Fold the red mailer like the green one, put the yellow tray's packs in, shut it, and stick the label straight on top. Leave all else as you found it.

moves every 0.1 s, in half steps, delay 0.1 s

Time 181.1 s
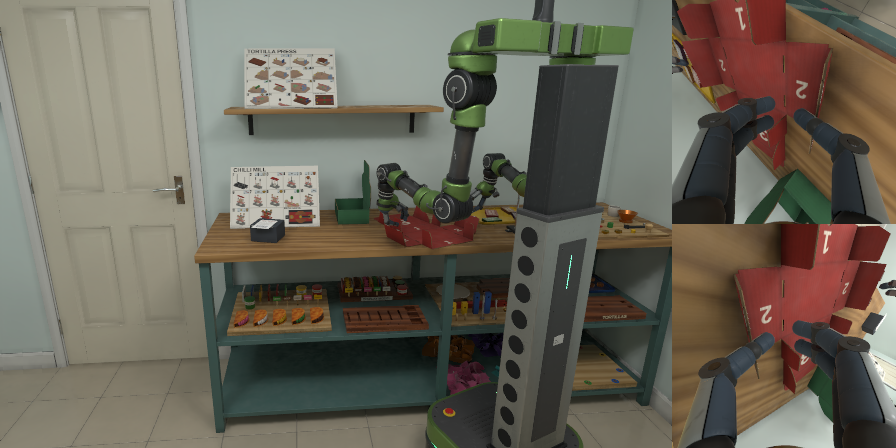C517 R651639751437576484435438456020t500481645i512518646m488518646e698599670 L567638709550576540426562475020t500519645i512482646m488482646e597600619

R501462497e499464503 L501462497e499464503
R501450497e500448500 L499450498e499448503
R501450497e500448500 L501452497e499446503
R501464497e500462500 L501464497e499462503
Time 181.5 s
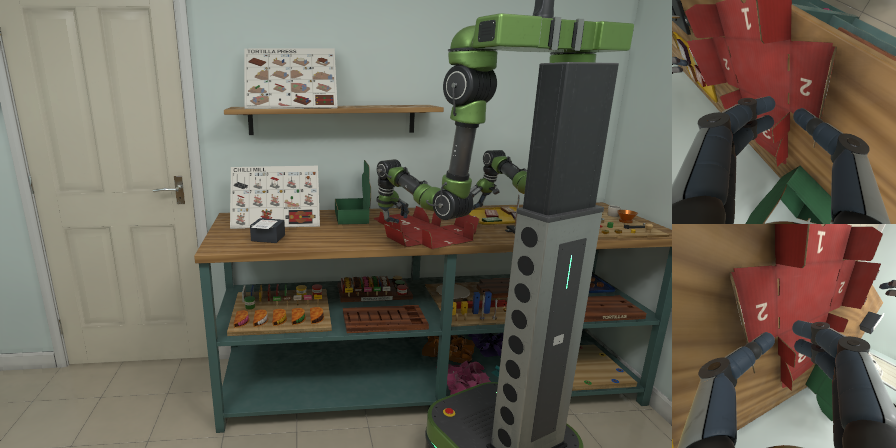C517 R651634751437576484435438456020t500481645i512518646m488518646e698595670 L567634710550576540426562475020t500519645i512482646m488482646e597596619

hold
hold
hold
hold
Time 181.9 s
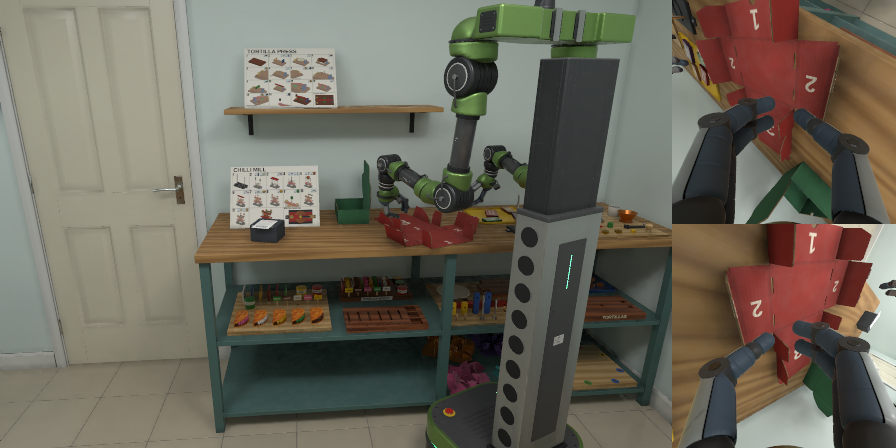C517 R651630751437576484435438456020t500481645i512518646m488518646e698591670 L567630709550576540426562475020t500519645i512482646m488482646e597591619

R501502478520504495500t500497500i500503500m500503500 L507502508488478483500t500495500i500504500m500505500
R501506460539508491500 L514504516476454468500
R500510441555512487500m500502500 L521506522465436453500t500495500i500504500
R498510433561516487500 L522508522461428448500t500495500i500504500m500505500
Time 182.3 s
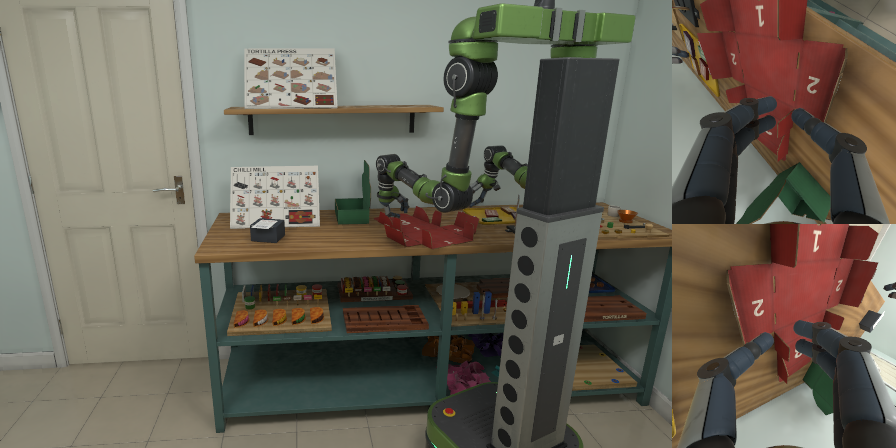C517 R651631750439578491433442453023t500479645i512519646m488520647e700591665 L568630711552575541432565466014t500516646i512485646m488485647e596591621

R494512428563518486500 L522508522465426449500i500504500
R489518426564520488500 L522506522472424450500t500497498i500502499m500503499
R481526422562520491500 L524506521479422452500t500499500i500502500m500501500
R474534420561522493500 L526504519481420452500t500496499i500502499m500503499
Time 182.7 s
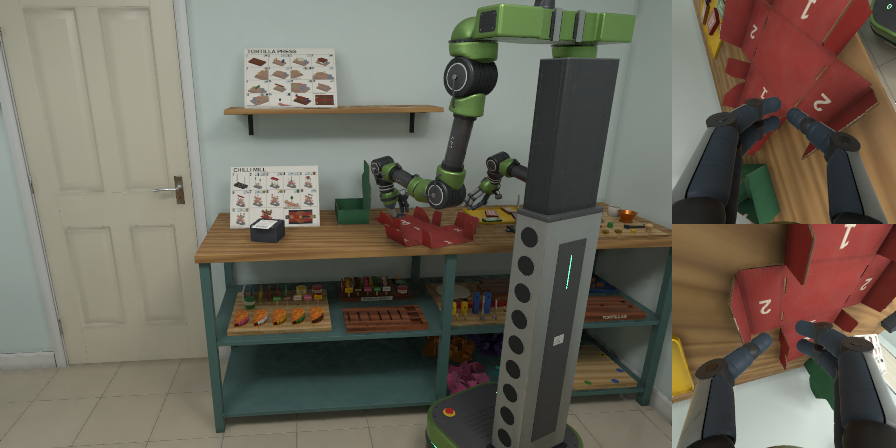C517 R651633740446581522425465444025t500478645i512520646m488521647e711589643 L572631715554569549471570434005t500511645i512489646m488489646e593590626

R469540418562522495500 L526504514480418448500t500493497i500505498m500505498
R467538423560522496500 L523502511478422444500t500489495i500508497m500508497
R474526443546516499500 L517502507483442457500t500503501i500500501m500498501
R482510468 L510500503491466474500i500497502
